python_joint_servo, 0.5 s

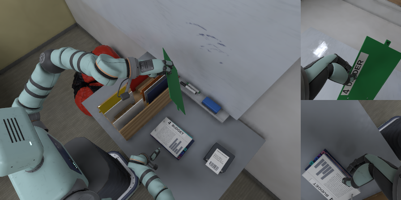R joints 63 63 -95 130 40 -80 -58, 425 -208 825, 94 6 -34, -34 -2 -94, 22, tips 13 22 105, 18 56 106, 4 57 105. L joints 129 29 -70 69 83 -70 60, 566 -136 1372, 60 -11 -80, -62 56 -54, 0, tips 12 -34 103, 16 -43 105, 3 -44 104. Torso joints 253. Base. Camera 308 -381 1872, 26 37 -89, 73 -68 -8
right.servo_j([1.091, 1.107, -1.652, 2.264, 0.702, -1.394, -1.014])
right.gripper.move(0.022)
right.move_thumb(0.013, 0.022, 0.105)
right.move_index(0.018, 0.056, 0.106)
right.move_middle(0.004, 0.057, 0.105)
left.servo_j([2.254, 0.501, -1.224, 1.211, 1.452, -1.217, 1.046])
left.gripper.move(0.000)
left.move_thumb(0.012, -0.034, 0.103)
left.move_index(0.016, -0.043, 0.105)
left.move_middle(0.003, -0.044, 0.104)
torso.move(0.253)
base.move(0.000, 0.000, 0.000)

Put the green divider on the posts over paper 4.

right.servo_j([1.091, 1.103, -1.652, 2.262, 0.703, -1.396, -1.012])
right.move_thumb(0.013, 0.021, 0.105)
left.servo_j([2.251, 0.507, -1.224, 1.220, 1.450, -1.217, 1.049])
left.move_thumb(0.012, -0.048, 0.097)
left.move_index(0.016, -0.034, 0.100)
left.move_middle(0.003, -0.038, 0.101)
